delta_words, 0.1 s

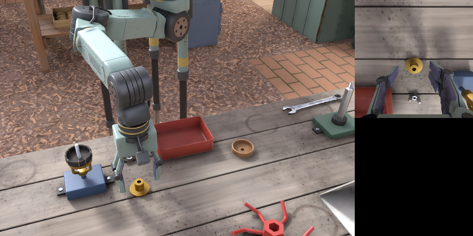R -90 607 568, 0 100 0, -95 0 -31, 72. Camera 648, 0 61 79, 100 0 0

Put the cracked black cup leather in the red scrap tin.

R left 5 up 32 tipnear 4 cw 3 tipright 1
